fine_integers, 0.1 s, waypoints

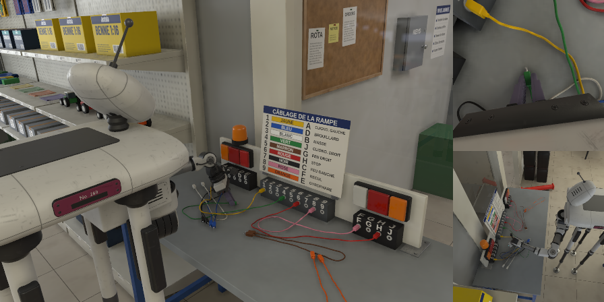R 742 210 15, 28 -31 -91, -74 -67 0, 12. Base. Camera -255 -865 800, 63 69 -35, 72 -69 -6
74174,20998,1509,26592,-11791,5846,1192,0,0,0

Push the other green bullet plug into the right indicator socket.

74248,20931,1365,26559,-11790,5763,0,-10,-2,-2
